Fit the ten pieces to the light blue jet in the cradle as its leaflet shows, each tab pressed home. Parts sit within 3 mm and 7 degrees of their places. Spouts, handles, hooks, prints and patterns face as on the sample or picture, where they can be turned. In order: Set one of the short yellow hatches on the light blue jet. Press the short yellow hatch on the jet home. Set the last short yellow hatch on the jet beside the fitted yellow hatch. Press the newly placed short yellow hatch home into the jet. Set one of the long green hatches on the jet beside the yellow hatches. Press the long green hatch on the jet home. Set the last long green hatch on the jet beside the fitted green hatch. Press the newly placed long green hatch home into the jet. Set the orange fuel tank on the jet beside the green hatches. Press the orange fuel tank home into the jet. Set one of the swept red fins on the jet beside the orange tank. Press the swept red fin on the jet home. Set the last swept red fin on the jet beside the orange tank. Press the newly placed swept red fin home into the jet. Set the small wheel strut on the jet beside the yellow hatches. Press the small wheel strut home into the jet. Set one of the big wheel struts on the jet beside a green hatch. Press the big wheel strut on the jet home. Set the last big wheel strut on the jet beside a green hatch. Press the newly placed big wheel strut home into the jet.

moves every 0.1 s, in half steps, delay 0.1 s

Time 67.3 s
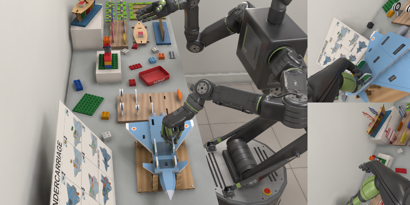C540 R493683621441498419425540554096t515488623i521606624m504606625r487607622l472604602e556747665 L520735476500595468599504511000t516462624i524447626m507446625r490457556l478458551e609678455

L502508502
hold
hold
hold
L502504500
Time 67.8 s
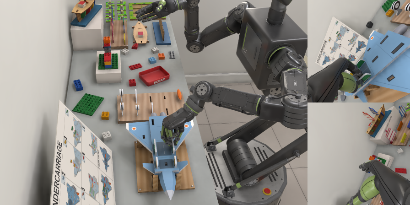C540 R493683621441498419425540554096t515488623i521606624m504606625r487607622l472604602e556747665 L520736476500595468599504511000t516462624i524447626m507446625r490457556l478458551e609679455

L502508500
L502510502
L502512502
hold
hold
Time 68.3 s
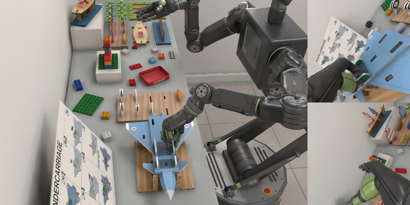C540 R493683621441498419426540554096t515488623i521606624m504606625r487607622l472604602e556747665 L520739476500595468599504511000t517462624i524447626m507447625r490457556l478458551e608680455

L502496500
L502492500m499505498
hold
hold
L502496502
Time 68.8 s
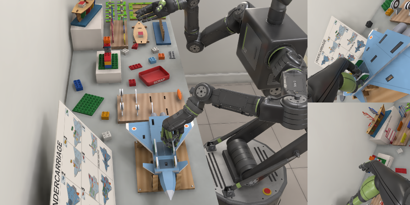C540 R493683621441498419425540554096t515488623i521606624m504606625r487607622l472604602e556747665 L520738476500595468599504511000t517462624i524447626m507446625r490457556l478458551e608680455

hold
Lt501491497i499505498m499504499
L502498502t500497499i500502499m500501499
L502500502t500501500i500499500m500499500
Lt500503500i500497500m500497500
L502496500t500505500i500495500m500495500
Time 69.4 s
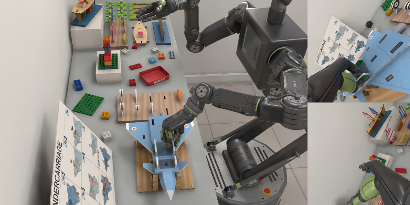C540 R493683621441498419425540554096t515488623i521606624m504606625r487607622l472604602e556747665 L520738476500595468599504511003t516463625i524446626m506446625r490457556l478458551e608680455

L502488500506500500500t499507500i499491500m500493500r500500503l500501504
L502480498514500500500t499503500i500493500r500501504l500501503
L502472496524500500500i500497500r500502507l501502505
L504468494530500500500r500501504l500500503
L504476498522502502500r500499503l500500503
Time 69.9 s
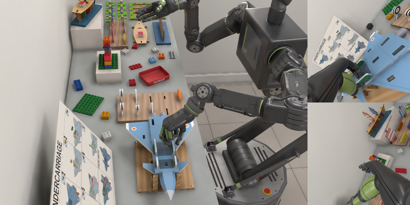C540 R493683621441498419425540554096t515488623i521606624m504606625r487607622l472604602e556747665 L520735476500597478599503512017t516469624i524438626m506438625r490459560l478460554e611680455

Lr500500502l500500502
L500496502502500500500r500500502
Ll500500501
Lr500501501l501500501
Lr500501501
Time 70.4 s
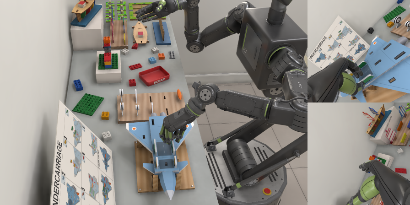C540 R493683621441498419426540554096t515488623i521606624m504606625r487607622l472604602e556747665 L520733476499599488599502511016t515469624i524438626m506438625r490459565l478460558e614681454

Lr500501501
L504498502l500501501
hold
hold
L502498500
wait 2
L508498500508500500500t500495500i500506500m500505500
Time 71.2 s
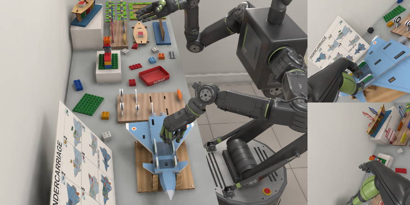C540 R493683621441498419425540554096t515488623i521606624m504606625r487607622l472604602e556747665 L520733475499599488599502511016t515469624i524438626m506438625r490460566l478461559e614681454

L510498498516500500500
L508498498514500500500t499495500i500507500m500506500
Lt499495500i500507500m500506500
L502500502t500495500m500506500
Lt500495500m500505500
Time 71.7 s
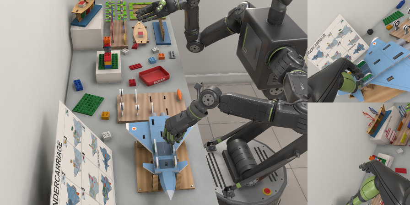C540 R493683621441498419425540554096t515488623i521606624m504606625r487607622l472604602e556747665 L522733475499600496599501511001t515462625i524447627m506446626r490460566l478461559e617682453

Lt500498499i499503499m500502499
Lt500494498i499504498m500503498r500500499l500500499
Lt501491497i499505498m499505498r500500498l501499498
Lt501490497m499505498r500500497l501499497
Lt501496499i499502499m500502499r500500497
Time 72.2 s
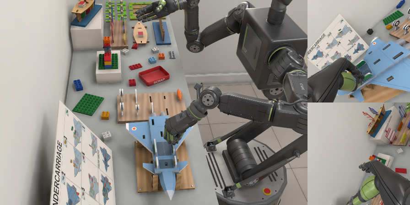C540 R493683621441498419425540554096t515488623i521606624m504606625r487607622l472604602e556747665 L521733475500600496599501511000t515458624i524450625m506450625r490460564l479461558e617682453

Li499502499r500500497l500500498
Lr500499498l500500498
L502496504r500499498l500499498
hold
hold
hold
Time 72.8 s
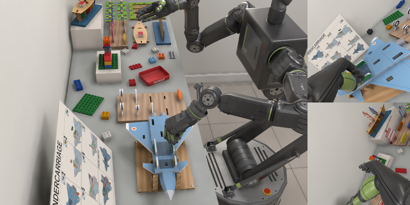C540 R493683621441498419425540554096t515488623i521606624m504606625r487607622l472604602e556747665 L521733476500600496599501511000t515458624i524450625m507449625r490459560l479459554e617682453

L500498502l500500501
L500502500
L500512500
L502520502
L504528502
L506534500
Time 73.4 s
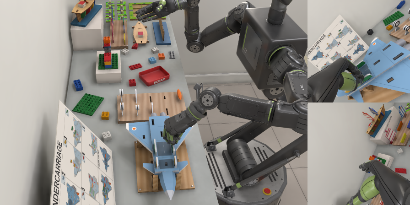C540 R494683621441498419425540553096t515488623i521606624m504606625r487607622l472604602e556747665 L521734476498600496599503511000t515459624i523452624m507450625r490459560l478459555e617683453

L506534500
L508532498
L508520498t501495499i501498501e496494502
L508508498t501496498
L506506500
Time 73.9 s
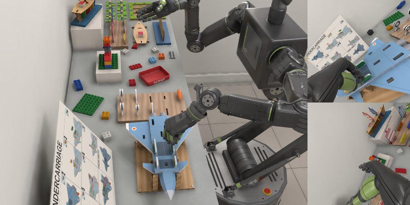C540 R494683621441498419425540553096t515488623i521606624m504606625r487607622l472604602e556747665 L521734476498600496599503511000t514459625i523452625m507450625r490459560l478459555e617682453

hold
L504506502
hold
L504502502
L502486504t500501500i501495501m500496500r500500502l501501501
L502468510500500500500t500511501i502485502m501487501l500500502
L502466538498500502500t500517501i501482501m500481501l500500502
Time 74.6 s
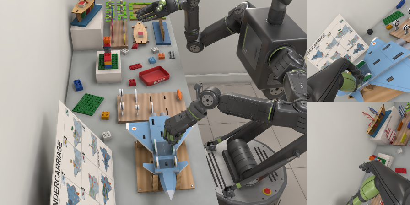C540 R493683621441498419425540554096t515488623i521606624m504606625r487607622l472604602e556747665 L521732476499600496599501511000t515460624i524448626m507448625r490459561l479460556e617681453

L508478568498500504500i500484499r500500502l500500502
L511496592496500508500i499491499
L513510602494500510500r500500502
L513516608494500512500i499499500m500499500r500500502l500501501e452480516
L513520608494500512500
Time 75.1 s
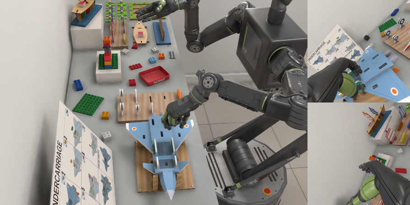C540 R493683621441498419425540554096t515488623i521606624m504606625r487607622l472604602e556747665 L523731496493599492599508511031t515476625i524430625m507430626r490459564l478460558e609677456

L515522608492500510500r500500502
L513522608492498508500l501500501
L513522606492498506500
L513522606490498502500e388478575
L511522606490498496500e387478591
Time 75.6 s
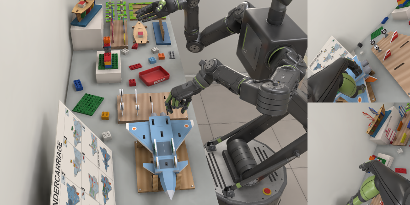C540 R493683621441498419426540554096t515488623i521606624m504606625r487607622l472604602e556747665 L526736522486598485598515511032t515476625i524430625m507430626r490459566l479461559e589674465

L511522606492498492500e395486603
L511522606494500488500
L509522606494500486500
L511524604494500486500
L511524600496500488500
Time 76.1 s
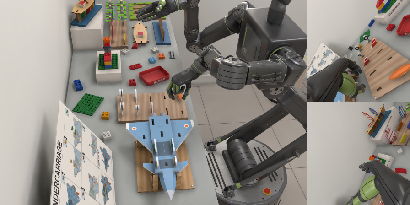C540 R493683621441498419426540554096t515488623i521606624m504606625r487607622l472604602e556747665 L528743550494597477599508511032t515476625i524430625m507430626r490459566l479461560e563671492

L510528588498500490500
L510532574498500492500
L508536550
L506538526
L502534508
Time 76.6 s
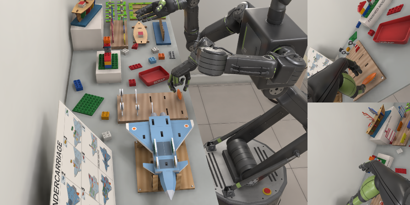C540 R493683621441498419426540554096t515488623i521606624m504606625r487607622l472604602e556747665 L531751571503596474599500511032t515476625i524430625m507430626r490459566l479461560e552677516

L502524500
L502510498
hold
hold
hold
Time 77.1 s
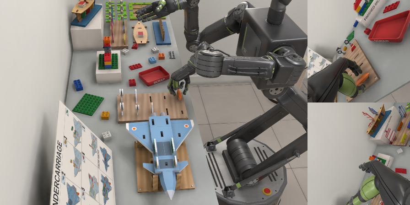C540 R493683621441498419425540553096t515488623i521606624m504606625r487607622l472604602e556747665 L531757573503597474599500511032t515476625i524430625m507430626r490459566l479461560e551680518

hold
L500498494
hold
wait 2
L504500500t500494500i500505500m500506500
L506502500
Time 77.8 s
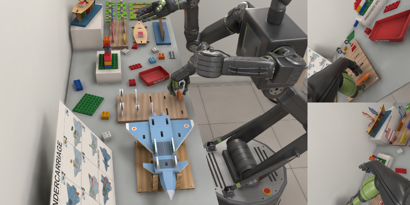C540 R493683621441498419425540553096t515488623i521606624m504606625r487607622l472604602e556747665 L531757572503597474599500511032t515476625i524430625m507430626r490459566l479461560e551680517

L506502500t500494500i500505500m500506500
L504500498t500495500i500505500m500506500
L502500498t500495500i500505500m500506500
Lt500495500i500505500m500506500
Lt500500499m500501499
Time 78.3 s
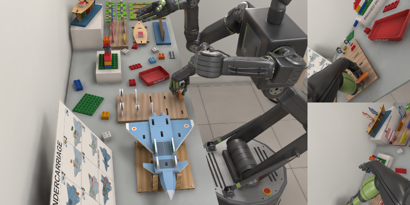C540 R493683621441498419425540553096t515488623i521606624m504606625r487607622l472604602e556747665 L531757572503597474599500511016t515469625i524437626m507439626r490459566l479461560e551681517

L502498498t501494498i500502499m499503498r500500499
L502488498t501489497i499503499m499504498r500500497l500500498
L502472498t501488497m500505498
L500448494i499504499m500505498r500500497l501500497
L498432484500500502500i499505498r500500497
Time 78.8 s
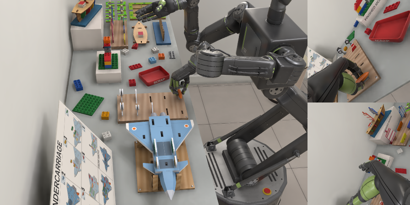C540 R493683621441498419426540553096t515488623i521606624m504606625r487607622l472604602e556747665 L531755572503597474599500511014t515467624i524438626m506440626r490459564l479461558e551679517

L494422460500500506500l501500498
L486424436500500510500r499500497l500500498
L482438416500500512500
L479456404500500512500r500500497l500500498
L477470396500500510500
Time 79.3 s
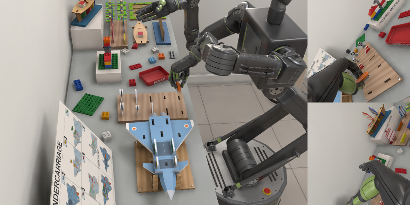C540 R493683621441498419425540553096t515488623i521606624m504606625r487607622l472604602e556747665 L527736557495597475599508511014t515467624i523439625m506440626r490460560l479461555e562667497

L475476394500500508500r500499497l500499498
L475480394
L475482394
L473482394500500496500r500499499l500499499
L473482394500500492500
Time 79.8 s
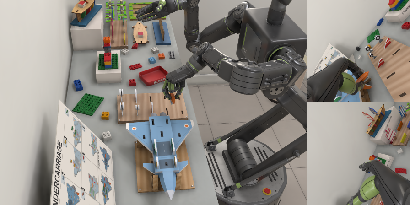C540 R493683621441498419425540553096t515488623i521606624m504606625r487607622l472604602e556747665 L521731532491596475599512511014t515467624i523439625m506440626r490459557l479460552e576668477

L473482394500498490500
L473484396500498488500t500490497r499499499l500499499
L475486404500500490500
L476492414498500494500e532506480
L482504432498500496500
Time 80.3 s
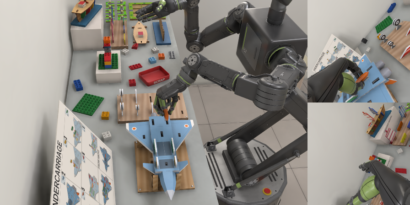C540 R493683621441498419425540554096t515488623i521606624m504606625r487607622l472604602e556747665 L513727502500597476599503512013t515467624i523439625m506440626r490458556l478458551e593671464

L488514452
L496522476
L500520492500500500500
L502510500
L502502502
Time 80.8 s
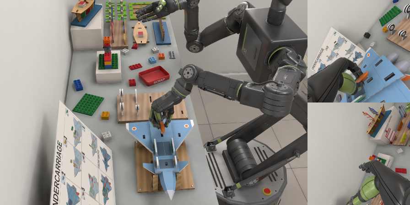C540 R493683621441498419425540554096t515488623i521606624m504606625r487607622l472604602e556747665 L510731493502597475599501511013t515467624i523439625m506440626r490458556l478458551e594674462

hold
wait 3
L502498504
hold
hold
hold
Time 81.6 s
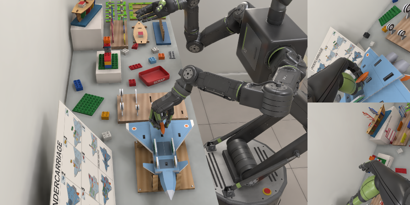C540 R493683621441498419425540554096t515488623i521606624m504606625r487607622l472604602e556747665 L510732493502597475599501512013t515467624i523439625m506440626r490458556l478458551e594674462

L502502502498504496500
L502506502498506494500
L502508502
L502504500
L502502500
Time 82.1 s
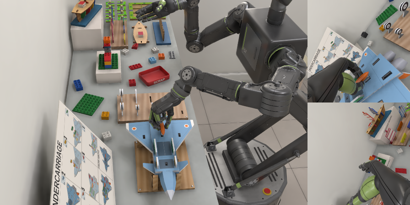C540 R493683621441498419425540554096t515488623i521606624m504606625r487607622l472604602e556747665 L510733493504597475600498509013t515467624i523439625m506440626r490458556l478458551e593674462

L502504500
L502506502
L502508502
hold
hold
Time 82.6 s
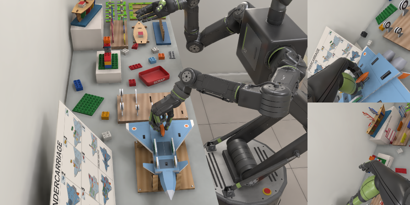C540 R493683621441498419425540554096t515488623i521606624m504606625r487607622l472604602e556747665 L510735493504597475600498509014t514467624i523439625m506440626r490458556l478458551e593675462

L502498502
hold
Lm500506498r500499500
L502502500t501489497i500505499
L502508500t501488497
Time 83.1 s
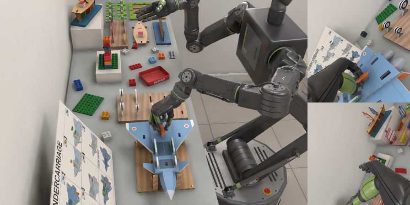C540 R493683621441498419425540554096t515488623i521606624m504606625r487607622l472604602e556747665 L510736493504597474600498509013t514467624i523439625m507440626r490457556l478458551e593675462

L502510502
L502512502m499507497
Li499505498
hold
L502494500t501494498i499503499m500504499
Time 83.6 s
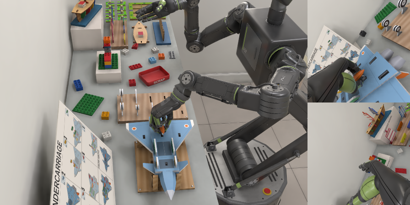C540 R493683621441498419426540554096t515488623i521606624m504606625r487607622l472604602e556747665 L510738493504597474600498509002t515460623i523442624m506444624r490457556l478458551e592676462

L504490500
L502490502
Lt501494498i500504499
hold
hold
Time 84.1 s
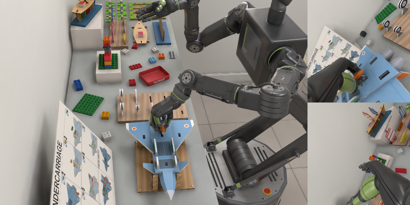C540 R493683621441498419425540554096t515488623i521606624m504606625r487607622l472604602e556747665 L510737493504597475600498509002t515460623i523443624m506444624r490457556l478458551e593676462

L502498502502504504500m500504498
L504500502504508506500
L506502502506510508500
L504502500506512508500
L504504500506512508500
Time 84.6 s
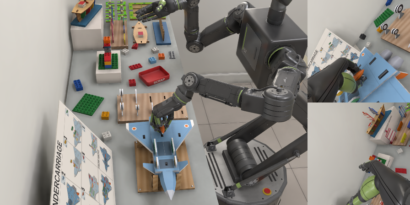C540 R493683621441498419425540553096t515488623i521606624m504606625r487607622l472604602e556747665 L510737494498597477600503503002t515460623i523443624m507445624r490457556l478458551e595677461

L504504500506510508500
hold
hold
hold
L502500502500498502500
L502502500502496502500
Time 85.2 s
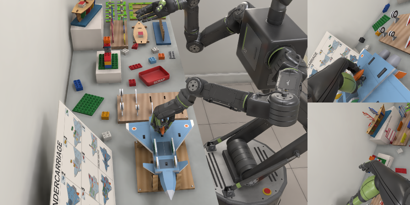C540 R493683621441498419425540554096t515488623i521606624m504606625r487607622l472604602e556747665 L511738494493598481600507498002t515460623i523443624m507445624r490457556l478458551e599680458

L502502498502496500500
L502502500
L502504502
L502504502
hold
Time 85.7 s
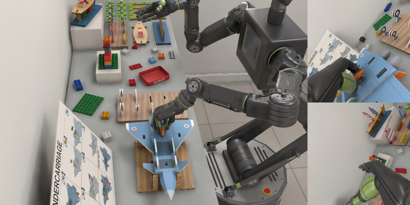C540 R493683621441498419425540554096t515488623i521606624m504606625r487607622l472604602e556747665 L511739493493598482600508500002t515460623i523443624m507445624r490457556l478458551e599680458

L502500502
hold
hold
Lt500497499i500501500m500502499
Lt501500500i500501500m500501500
L502502502t500502500i500498500m500498500
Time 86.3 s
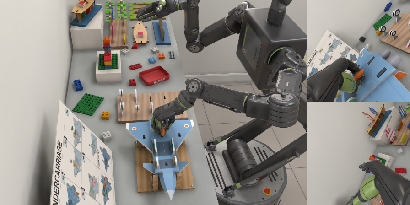C540 R493683621441498419425540554096t515488623i521606624m504606625r487607622l472604602e556747665 L511740493492598482600508500002t515461623i523443624m507445624r490457556l478458551e599680458

hold
Lm500498500
Li500498500
L502500500
L502498500
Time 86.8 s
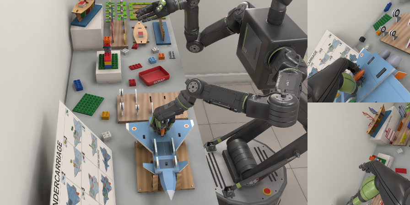C540 R493683621441498419425540554096t515488623i521606624m504606625r487607622l472604602e556747665 L511740494492598482600508500005t514462623i523442624m507442624r490457556l478458551e599680458

L502496500t501502501i501498501
hold
hold
hold
hold
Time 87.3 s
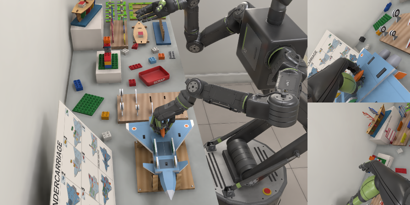C540 R493683621441498419425540554096t515488623i521606624m504606625r487607622l472604602e556747665 L511740494493598482600507500007t515463623i524440625m507442624r490457556l478458551e599680458

Lt501501500i499501500
Lt501510500i500493500m500491500r500501502l500501501
Lt501514500i500492500r500502506l501503503
Lt500514501i500494501m500492501r500501504l501502506
Lt500511501r500503504l501501504
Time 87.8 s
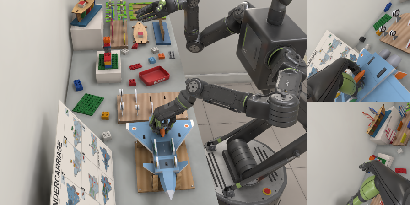C540 R493683621441498419425540554096t515488623i521606624m504606625r487607622l472604602e556747665 L511740494493598482600508500020t516470623i524435625m507436624r490458558l478459552e599680458

L504498502t500508501r500502504l500500502
Ll500500502
L504496500
Lt500502501r500500502
L502492500500498500500t500499501r500499502l500500502
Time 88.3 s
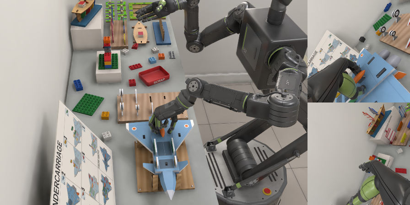C540 R493683621441498419425540554096t515488623i521606624m504606625r487607622l472604602e556747665 L511739494493598481600507500032t515480624i524433626m507432625r490461564l478460557e600680458

L502484500502496498500t500496500
L500476500504494498500t500495500
L500468500504492496500t500495500l501501501
L498466500506492494500e494480506
L498470500506490494500e492478508
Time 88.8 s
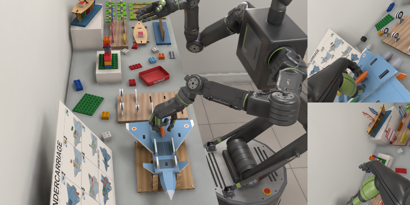C540 R493683621441498419425540554096t515488623i521606624m504606625r487607622l472604602e556747665 L511735493495599484600505504028t515476625i524433626m507432625r490460566l478461559e599679459

L498478500504492496500
hold
hold
hold
L502498500500498498500t500494500i500506500m499505500
